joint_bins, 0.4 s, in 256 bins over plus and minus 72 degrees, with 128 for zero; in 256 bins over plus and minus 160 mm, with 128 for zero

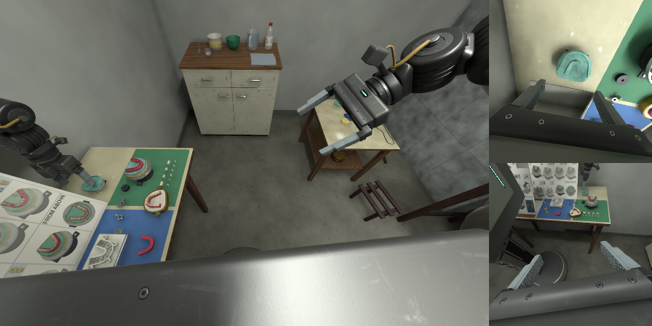R joints 79 62 -46 132 -65 35 -103, 382 -191 364, -5 78 -63, 98 17 12, 110. L joints 98 58 -123 70 -77 14 -85, 464 592 84, -17 2 -99, -10 -100 0, 92. Torso joints 796. Base. Camera 121 -7 630, 56 -5 -83, -9 -100 0

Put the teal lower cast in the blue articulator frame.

128 128 128 127 128 128 127 255 123 120 127 116 130 132 124 213 128 128 128 128
